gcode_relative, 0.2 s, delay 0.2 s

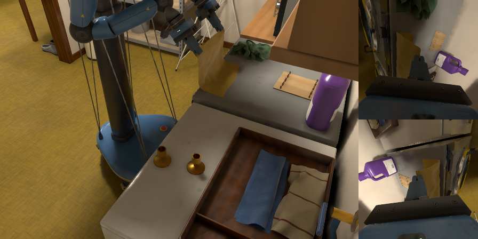R 396 -93 1027, 67 -1 -75, -75 0 -67, 2. L 398 137 1027, 67 -1 -74, 74 -1 67, 2. Base. Camera 800 -1058 1610, -33 66 -67, 89 45 0

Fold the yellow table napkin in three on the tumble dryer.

T1 G91 G1 X7.9 Y2.9 Z6.8 A0.0 B0.0 C0.0 S2.9
T2 G91 G1 X4.7 Y3.1 Z2.5 A0.0 B0.0 C0.0 S2.9
